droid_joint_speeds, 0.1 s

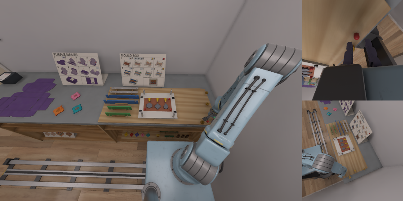R joints 35 40 -3 130 7 12 -6, 365 -238 55, 0 0 -100, -71 -71 0, 27. Torso joints 524. Base. Head 1 54. Camera 14 186 742, 59 1 -80, 2 -100 0

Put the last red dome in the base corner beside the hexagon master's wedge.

[0.02, 0.09, 0.03, -0.01, 0.03, -0.10, 0.02, 0.62, 0.000, 0.000, 0.000, 0.00, 0.00, 0.00]
